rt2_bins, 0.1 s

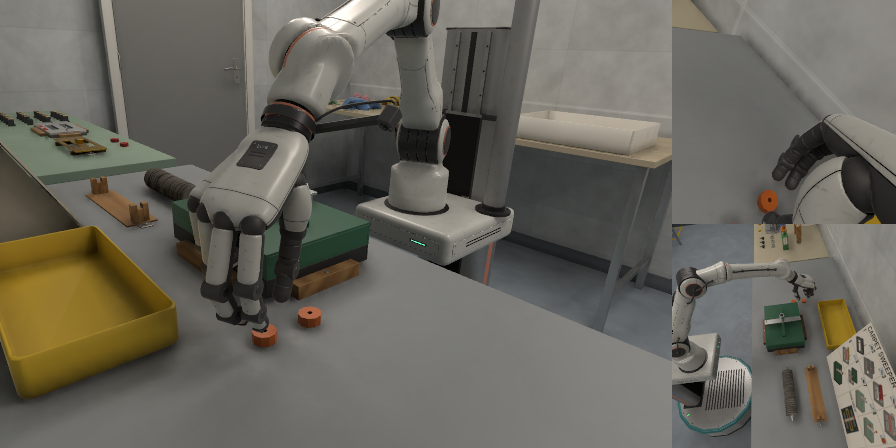R 752 302 874, -1 0 -100, 94 34 -1, 40, tips 21 36 176, 33 97 178, 8 97 177, -14 57 94, -31 56 84. Camera 1016 686 1145, -65 -67 -35, -73 68 4

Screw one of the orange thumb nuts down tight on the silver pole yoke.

0 128 128 127 128 128 128 180 128 128 128 128 128 128 128 128 128 128 128 128 128 128 128
